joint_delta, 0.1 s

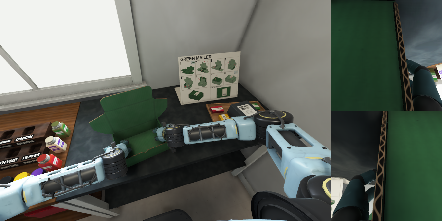R joints 61 41 -96 112 17 -65 -10, 506 -99 37, 66 9 -75, -18 98 -4, 3, tips 18 -8 128, 19 11 127, -19 10 129, -19 -9 129. L joints 53 39 -92 119 9 -87 6, 463 124 44, 67 14 -72, -18 98 2, 32, tips 19 23 131, 19 -25 131, -19 -22 131, -19 23 131. Torso joints 712. Base. Head -15 47. Camera 127 -21 612, 66 -18 -73, -26 -97 0

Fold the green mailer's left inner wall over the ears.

R488500494492464510517497t500518490i500477486m500469479r500532478 L501500500494504502495494t500495500i500501500m500504500r500495500 T499 B500500500
